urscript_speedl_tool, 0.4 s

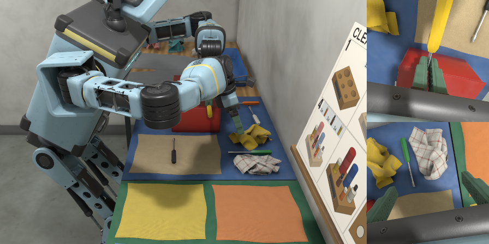R 182 594 1072, 35 94 -1, 1 -1 -100, 110. L 96 610 1258, -1 100 0, -100 -1 1, 5. Base. Camera 769, 0 48 87, 100 0 0

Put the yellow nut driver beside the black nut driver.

speedl(in_tool([0.000, 0.000, 0.000, 0.00, 0.00, 0.00]), a=5) # right
rq_move(0) # right
speedl(in_tool([0.132, 0.145, 0.052, 0.00, 0.00, 0.00]), a=5) # left
rq_move(255) # left
set_base([0.000, 0.000, 0.000])
